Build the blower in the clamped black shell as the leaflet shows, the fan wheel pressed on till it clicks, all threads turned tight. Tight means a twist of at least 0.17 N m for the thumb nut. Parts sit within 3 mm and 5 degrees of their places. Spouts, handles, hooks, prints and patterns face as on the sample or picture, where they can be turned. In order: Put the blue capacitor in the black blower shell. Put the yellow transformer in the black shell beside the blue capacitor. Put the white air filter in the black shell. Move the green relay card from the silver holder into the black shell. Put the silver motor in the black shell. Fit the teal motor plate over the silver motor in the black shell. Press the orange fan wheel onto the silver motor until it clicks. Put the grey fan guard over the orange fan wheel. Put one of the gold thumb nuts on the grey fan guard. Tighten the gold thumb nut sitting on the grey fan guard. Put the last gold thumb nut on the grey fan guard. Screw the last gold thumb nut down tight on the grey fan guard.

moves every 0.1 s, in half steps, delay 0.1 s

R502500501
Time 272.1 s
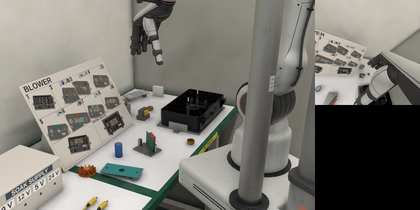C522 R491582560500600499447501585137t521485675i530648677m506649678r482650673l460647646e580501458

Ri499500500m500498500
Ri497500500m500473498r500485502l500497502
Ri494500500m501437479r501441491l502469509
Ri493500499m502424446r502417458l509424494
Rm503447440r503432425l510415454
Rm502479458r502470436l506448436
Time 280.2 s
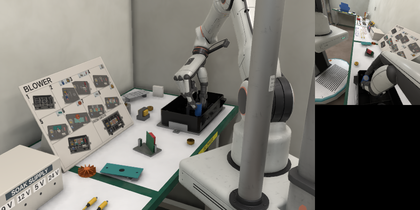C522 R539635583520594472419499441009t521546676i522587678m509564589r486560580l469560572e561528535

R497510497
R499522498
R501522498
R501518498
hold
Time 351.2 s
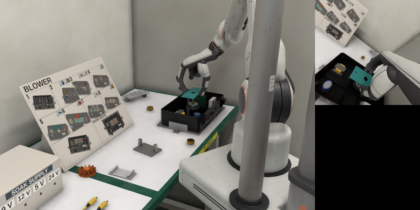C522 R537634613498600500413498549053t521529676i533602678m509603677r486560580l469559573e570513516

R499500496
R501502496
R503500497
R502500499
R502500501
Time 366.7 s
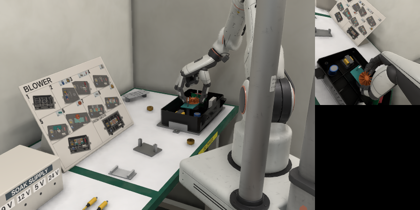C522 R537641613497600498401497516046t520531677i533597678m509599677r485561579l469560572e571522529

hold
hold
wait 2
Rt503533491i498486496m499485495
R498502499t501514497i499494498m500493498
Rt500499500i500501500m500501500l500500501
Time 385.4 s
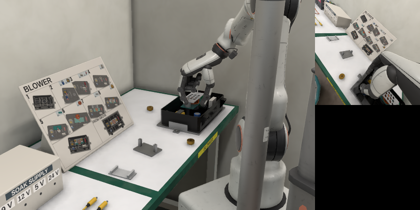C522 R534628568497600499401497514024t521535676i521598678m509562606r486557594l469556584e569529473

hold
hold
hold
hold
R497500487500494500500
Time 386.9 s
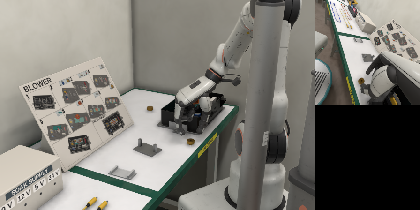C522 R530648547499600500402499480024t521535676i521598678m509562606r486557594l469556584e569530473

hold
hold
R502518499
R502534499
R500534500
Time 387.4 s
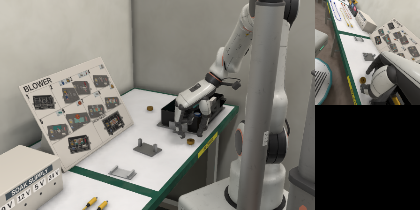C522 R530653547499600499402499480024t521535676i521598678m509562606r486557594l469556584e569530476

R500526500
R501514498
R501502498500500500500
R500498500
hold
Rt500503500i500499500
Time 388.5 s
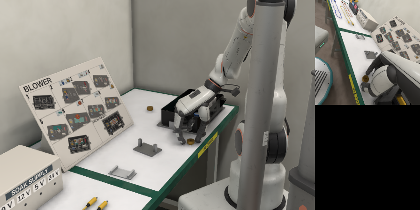C522 R530656547499600499402499480016t522541676i522595678m509562606r486557594l469556584e569530478

Rt500503500
Rt500503500i500496500
Rt500503500i500496500
Rt500504500i500496500
Rt500499500i499500500
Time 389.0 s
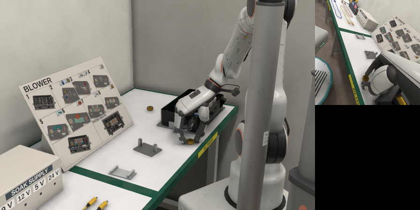C522 R530656547499600499402499480010t522545677i522590678m509562606r486557594l469556584e569530478

Rt500504499i500496499m500500499r500500499l501500499
Rt500508497i501492497m500499495r500500496l501501496
Rt501512497i502489497
R501498498m500500495r500500496l501501496
R500486500m500500495r500500496l501501497
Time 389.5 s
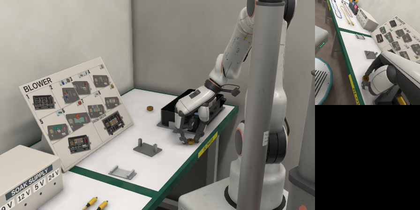C522 R530656547499600499402499480007t521547676i522589678m509562600r486557589l470557580e569530478

R499468502i501490497r500501496l501501497
R499444510m500500496r500501496l500501497
R498424522500502500500m500500496r500501496l500501497
R497412549
R494412575498504499500t502511497m500500496r500501496l500501497
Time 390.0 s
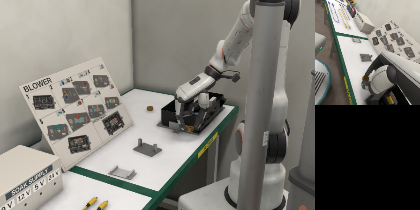C522 R529637555499600500402499481007t521547676i522588677m510562594r486558583l470558575e569530473

R493424598498504499500
R497440609500504500500m500501497r499502498l500501498
R501454616500506500500
R505468618500506500500m500502498r499502499l500500499
R510482619502506501500
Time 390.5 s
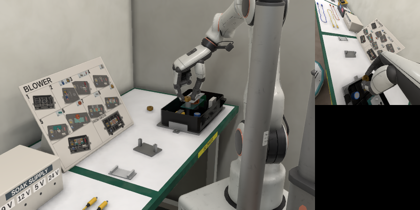C522 R528624582499600498401499485008t521547676i522588677m510563590r486560580l469560573e568533495

R514496612
R514512583502504501500
R509524550
R504528522
R503526505
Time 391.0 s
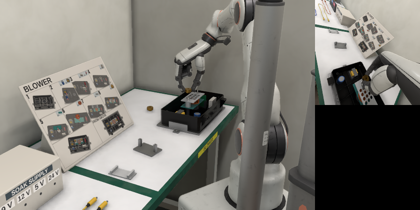C522 R531627602499600498401499488008t521547676i522588677m510564589r485560580l469559572e568540512

R502514499
hold
R501498498
hold
hold
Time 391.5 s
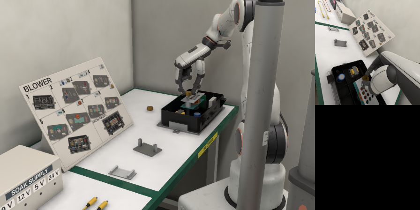C522 R531629602499600499401499488008t521547676i522588677m510564589r485560580l469559572e568540512

hold
R501500498
R502504499
R502508499
R502510499
R501510498
R501510498
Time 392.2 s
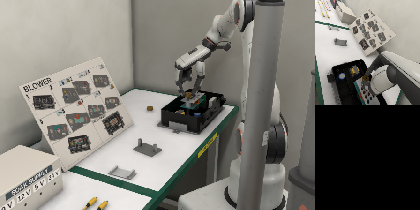C522 R531631602499600499401499488008t521547676i522588677m510564589r485560580l469559572e568540513

R501510498
R501508498
R501506498
hold
R501498498
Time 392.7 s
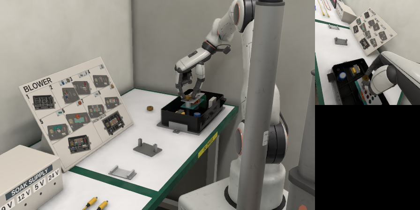C522 R531634602499600499401499488008t522547676i522588677m510564589r485560580l469559572e568541513

hold
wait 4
R501498498500522500500
R501498498500544500500
R501498498500552500500
R501498498502550501500
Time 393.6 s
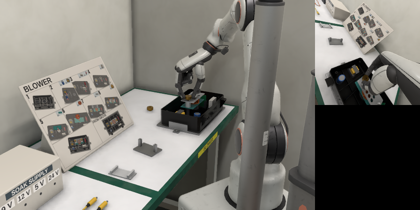C522 R531634602499600498401500515008t522547676i522588677m510564589r485560580l469559572e568537506

R501498498502530501500
R501498498502510501500
hold
hold
Rt501506499i501495499
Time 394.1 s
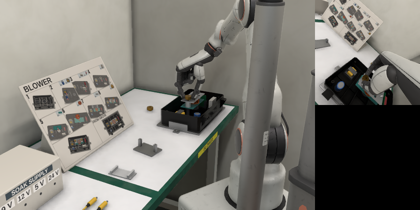C522 R531634602499600499404499528010t521545677i522589678m510564589r485560580l469559572e568535502

Rt499500500i500499500
Rt500499500i500501500
Rt500499500i500502500
Rt500498500i500502500
Rt500497500i500503500
Rt500491500i499506500m500499506r500499502l501498504
Ri499504500r500497509
Rt500495500i499503500m500498506l501497508
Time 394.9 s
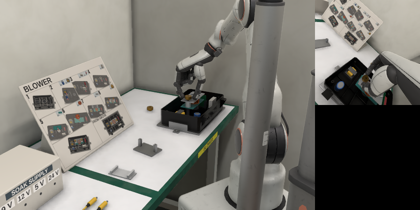C522 R531634602499600499404499528021t521537677i521596678m510563594r486559583l469558575e568535502

Ri500501500m499497507r500499504l500499505
R501500498m499497506r500500503l500500504
R501500498501500498500m500498505r500500503l501500502
R499500498m500500503l501500502
Rr500500503l501500502
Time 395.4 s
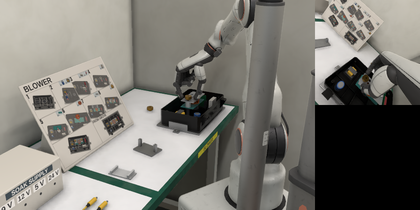C522 R531634602500600499404500528021t521536677i521597678m509559602r486557591l469556582e568535502

Rm500501502r500500503l500500502
Rm500501502
Rl501499501
Rm500502502l501499501
hold
R491498493
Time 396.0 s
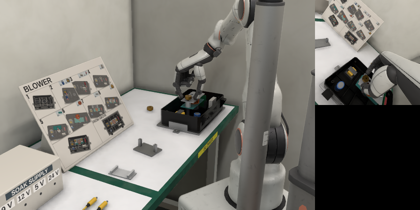C522 R531634602500600499404500528022t521536677i521597678m509561605r486557594l470555585e568535502

R473498486
R461498483
R462498487
R465498500
R468500512t500504499
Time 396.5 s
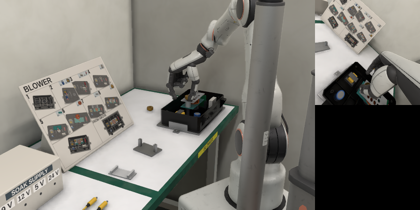C522 R521634599500600498404500528025t524533677i521597678m509561605r486557594l470555585e566535500

R479500523t498505499
R489498532
R504498537t493503499
R518500532t492499500
R529502523t493496501
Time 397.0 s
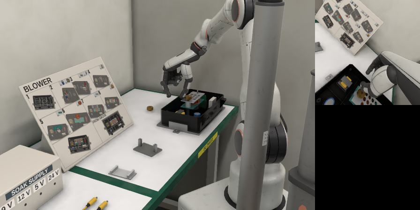C522 R521634607500600498404500528016t521543675i521597678m509561605r486557594l470555585e565537506

R536502512t495493501
R535500500t498492502
R533500486t501492501
R523498475t503494501
R513498468t504497501
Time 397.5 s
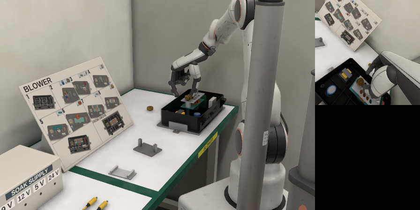C522 R528634605499600499404499528026t518533677i521597678m509561605r486557594l470555585e567537505

R501498467
R488498470t503501500
R477498477t502503499
R470498488t502504499
R469498500t501505499
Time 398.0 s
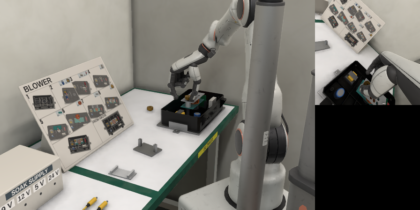C522 R524634599500600499404500528027t522531677i521597678m509561605r486557594l470555585e567535500

R470498512t500506499
R479498523t498506499
R489498530t496505499
R503498534t493504500
R518498532t492500500
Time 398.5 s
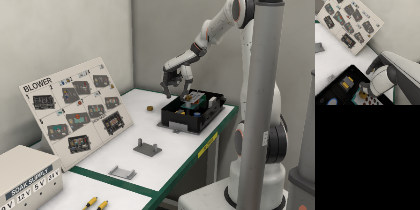C522 R519634605500600498404500528017t525541676i521597678m509561605r486557594l470555585e565537505

R528500525t494497501
R534500512t495494501
R535500500t498492501
R535500487t500491501
R525500476t502492501
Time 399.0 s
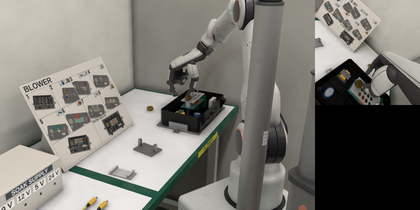C522 R527634607499600499404500528021t517537676i521597678m509561605r486557594l470555585e567537507

R514498466t503495501
R499498466t503499500
R488498470t503502500
R479498478t503503500
R470496488t502504500
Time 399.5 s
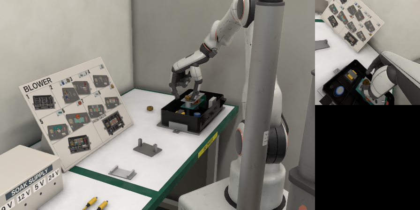C522 R526634599500600499404500528027t521532677i521597678m509561605r486557594l470555585e567535500

R467498499t501505499
R470498512t500506499
R479498523t498506499
R489500530
R503500534t493503499
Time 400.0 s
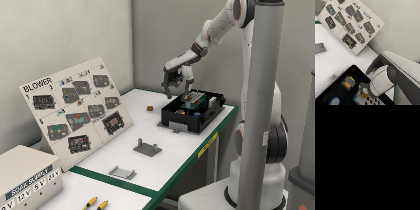C522 R519634604500600498404500528018t525540676i521597678m509561605r486557594l470555585e565536504

R518500532t493499500
R529500523t494497500
R534500512t496494501
R536500498t498492501
R535500485t501492502
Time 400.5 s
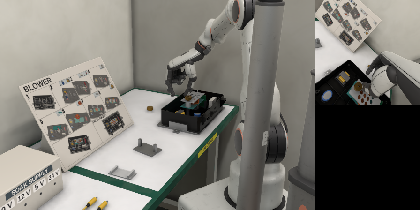C522 R525634608500600499404500528019t517540675i521597678m509561605r486557594l470555585e566538507

R530498473t502493502
R529498464t504495501
R521498469t503500500
Rt502502499
R503498497
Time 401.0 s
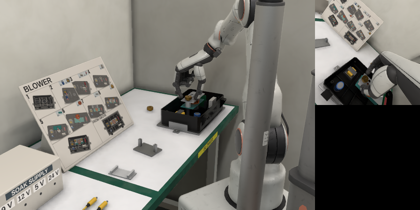C522 R531634602499600499404499528025t521534677i521597678m509561605r486557594l470555585e568535501

Rt501502500
hold
R490498493t500501500
R471498484
R461498483
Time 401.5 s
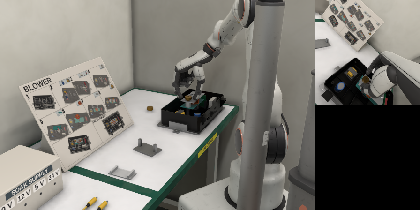C522 R528634600499600499404500528022t521536677i521597678m509561605r486557594l470555585e568535500

R462498487
R465498500
R468498512t499503500
R477498525
R489500532t497503499
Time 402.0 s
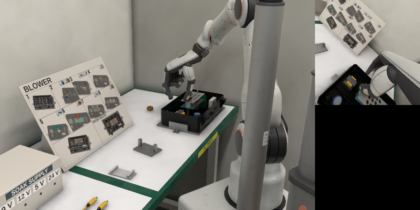C522 R519634602500600498404500528022t526537677i521597678m509561605r486557594l470555585e565536502

R504500537t494502499
R518500534t493499500
R528500525t494497500
R536500512t496495501
R538498498t498494501
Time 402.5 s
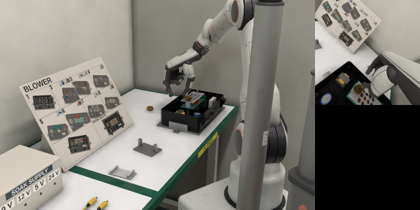C522 R523634609500600499404500528018t518540676i521597678m509561605r486557594l470555585e566538508

R535498485t500494501
R526498474t502496501
R514498466t503499500
R500498465t503501500
R486498467
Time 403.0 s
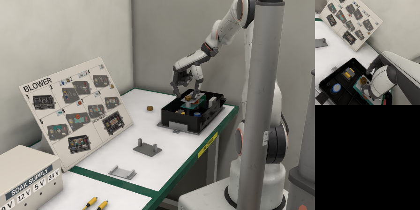C522 R528634602499600499404499528025t519533677i521597678m509561605r486557594l470555585e568535502

R475498477t502503500
R468498487t502503500
R467498499t502504499
R470498512t500505499
R477498525t499505499
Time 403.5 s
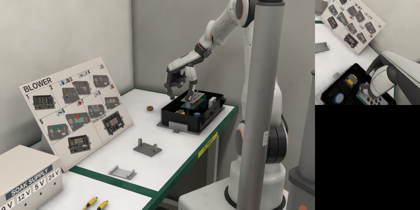C522 R521634600500600498404500528024t524535677i521597678m509561605r486557594l470555585e566535501

R487500532t497504499
R502500536t494503499
R518498532t494500500
R529498523t495497501
R535500510t497495501
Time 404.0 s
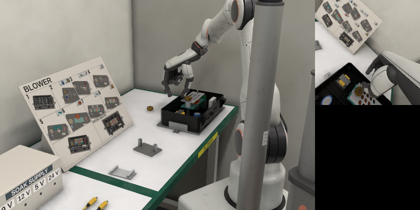C522 R521634608500600498404500528016t520542675i521597678m509561605r486557594l470555585e565538508

R536500498t498493501
R533500484t500493501
R530498473t502494501
R527498462t503497501
R519498468t502500500
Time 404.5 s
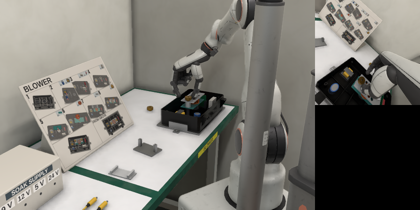C522 R530634604499600499404499528025t520534677i521597678m509561605r486557594l470555585e568536503

R509498484t502502500
Rt501502500
hold
hold
R483498485
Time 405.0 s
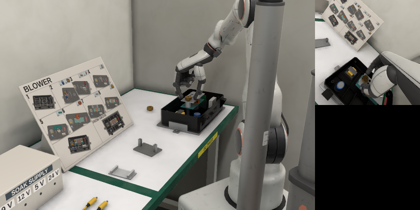C522 R531634601500600499404500528023t521535677i521597678m509561605r486557594l470555585e568535502

R467498476
R458498480
R459498491
R463498506
R467498520
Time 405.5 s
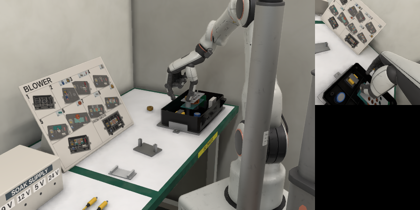C522 R521634599500600499404500528024t522535677i521597678m509561605r486557594l470555585e566535500

R479498531
R494500538t498502499
R512500539t496501499
R526500534t496499500
R536498520
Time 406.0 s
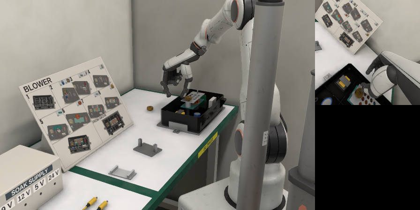C522 R521634609500600498404500528021t521538676i521597678m509561605r486557594l470555585e565538508

R542498506t499497500
R541498488t501498500
R534498476
R527498464
R520498460
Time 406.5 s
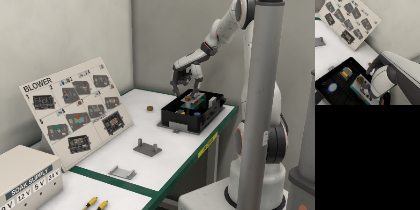C522 R530634605499600499404499528023t521536676i521597678m509561605r486557594l470555585e568536504

R510498472
hold
hold
hold
R501498498t500502500i500499500
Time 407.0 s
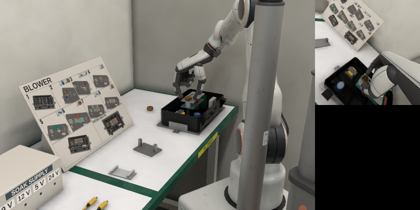C522 R531634602500600499404500528023t521536676i521597678m509561605r486557594l470555585e568535502

Rt500504500i500496500
hold
Rt500503500i500496500
Rt500503500i500496500
Ri500496500
Rt500503500i500496500
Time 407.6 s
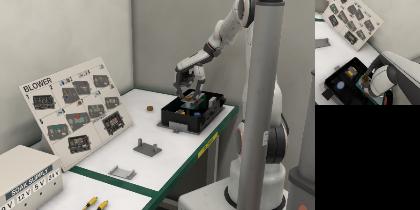C522 R531634602500600499404500528015t521541676i522592678m509561605r486557594l470555585e568535502

Rt500503500i500496500
Rt500503500i500496500
Rt500503500i500495500
Rt500500501i500501500
Rt501508498i502491497m499500499r500500498l500500499
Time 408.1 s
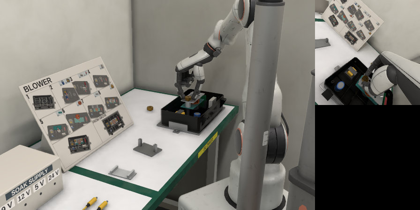C522 R531634602500600499404500528009t521545677i522588678m509562605r486557593l470555584e568535502

Rt502517495i503482494m500500496r500500496l501500496
Rt502525491i504475491m500500495r500500496
Rm500500495r500500496l501501496
Rt502524492i504475491m500500495r500500496l501501496
Rm500500496r500501496
Rm500500496r500501496l500501497
